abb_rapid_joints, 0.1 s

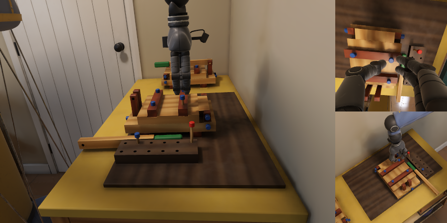R joints 92 44 -116 99 -67 -3 -113, 748 -313 181, 0 -2 -100, -22 -98 2, 24, tips 0 -24 177, 15 22 178, -15 22 178. Torso joints 919. Base. Camera 605 -980 394, 12 91 -40, 98 -17 -8
MoveAbsJ [91.6,44.2,-115.5,99.1,-66.6,-3.4,-113.2], vmax, fine, tool0;
g_MoveTo 23.7;
Set_thumb [0.0,-24.0,177.0];
Set_index [15.2,22.1,178.0];
Set_middle [-15.2,22.4,178.0];
Set_torso [919.5];
Set_base [0.0,0.0,0.0];

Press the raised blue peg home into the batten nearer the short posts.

MoveAbsJ [91.4,45.8,-115.4,99.0,-64.9,-2.0,-117.9], vmax, fine, tool0;
g_MoveTo 23.9;
Set_thumb [0.0,-23.2,177.3];
Set_index [15.2,22.2,177.8];
Set_middle [-15.2,22.7,177.6];
